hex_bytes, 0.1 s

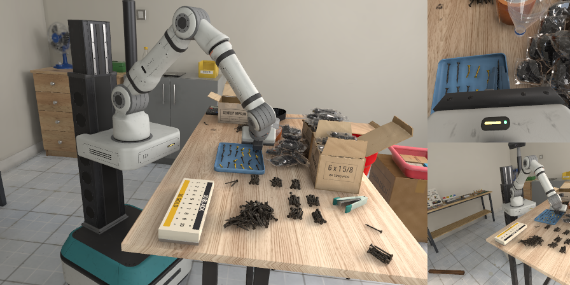R 172 393 1083, 8 71 70, 99 0 -11, 2. Base. Camera 412, 1 33 94, 100 -4 0

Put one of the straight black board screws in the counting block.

8248007DB8017F17D9FFF800800800
